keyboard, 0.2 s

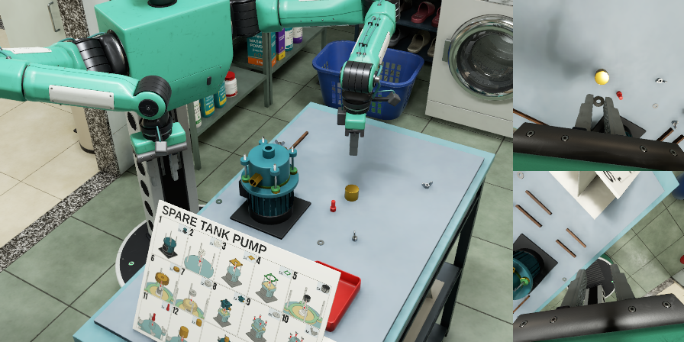R -242 864 1097, -1 100 0, -91 -1 -41, 38. L 213 952 1305, 0 100 0, -16 0 -99, 17. Base. Camera 1123, -2 61 79, 100 4 0

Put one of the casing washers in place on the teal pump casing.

L> a40 r30 s11 x8
